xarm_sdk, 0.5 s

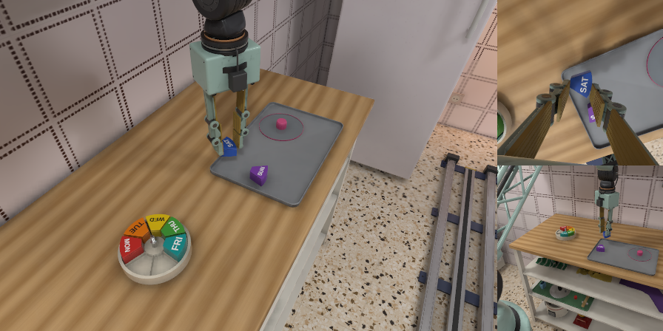R 847 -80 98, 1 0 -100, -51 -86 0, 40. Camera 508 444 611, 34 -64 -69, -88 -48 1
arm.set_servo_cartesian([847.5, -80.1, 98.2, -179.8, -0.3, -30.8])
arm.set_gripper_position(195)

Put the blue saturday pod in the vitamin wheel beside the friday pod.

arm.set_servo_cartesian([836.5, 48.0, 113.4, -180.1, -0.2, -67.2])
arm.set_gripper_position(148)
